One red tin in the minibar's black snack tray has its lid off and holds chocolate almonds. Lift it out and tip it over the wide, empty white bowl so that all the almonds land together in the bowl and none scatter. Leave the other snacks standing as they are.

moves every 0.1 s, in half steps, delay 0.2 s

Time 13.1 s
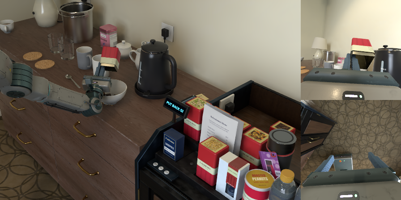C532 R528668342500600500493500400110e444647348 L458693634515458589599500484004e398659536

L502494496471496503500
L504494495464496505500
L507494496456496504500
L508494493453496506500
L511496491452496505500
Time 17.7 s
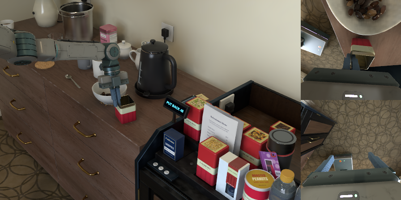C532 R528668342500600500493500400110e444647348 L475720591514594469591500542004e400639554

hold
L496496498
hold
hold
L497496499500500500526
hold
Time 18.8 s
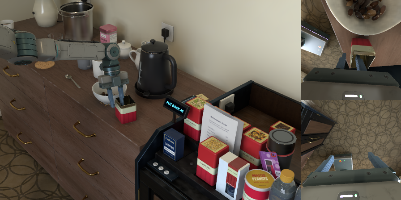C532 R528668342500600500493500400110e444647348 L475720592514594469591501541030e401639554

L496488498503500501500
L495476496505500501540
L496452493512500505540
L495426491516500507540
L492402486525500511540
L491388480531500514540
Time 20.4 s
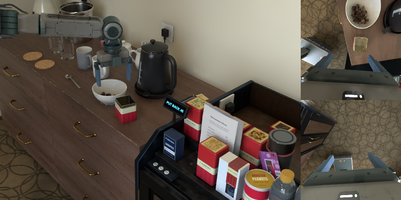C532 R528668342500600500493500400110e444647348 L473690586499600500591500542110e385622567

hold
hold
hold
hold
hold
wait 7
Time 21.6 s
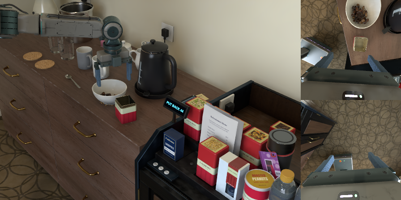C532 R528668342500600500493500400110e444647348 L473690586499600500591501542110e385622567

done
